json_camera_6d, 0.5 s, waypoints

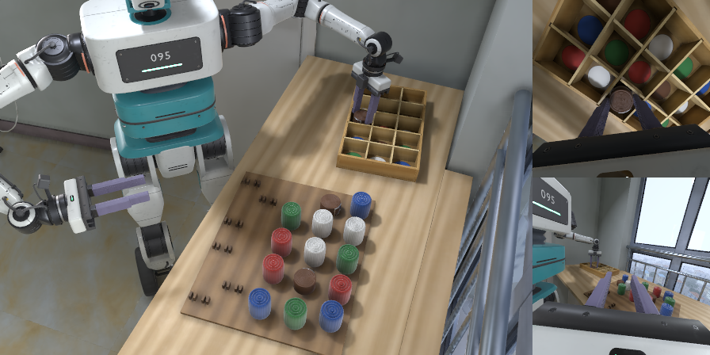R -290 25 1200, 94 -25 23, 34 69 -64, 44. L 315 -206 1684, -5 70 71, 53 62 -58, 54. Base. Camera 1935, 0 -68 -73
{"right": {"position": [-0.290, 0.025, 1.200], "rotation": [-0.001, -0.683, -0.731, 0.340, 0.687, -0.642], "gripper": 0.044}, "left": {"position": [0.315, -0.206, 1.684], "rotation": [0.849, -0.345, 0.400, 0.526, 0.622, -0.580], "gripper": 0.054}, "base": [0.000, 0.000, 0.000]}

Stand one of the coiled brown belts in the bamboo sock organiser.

{"right": {"position": [-0.290, 0.026, 1.200], "rotation": [0.000, -0.683, -0.731, 0.340, 0.687, -0.642], "gripper": 0.044}, "left": {"position": [0.314, -0.203, 1.686], "rotation": [0.851, -0.380, 0.363, 0.526, 0.622, -0.581], "gripper": 0.051}, "base": [0.000, 0.000, 0.000]}
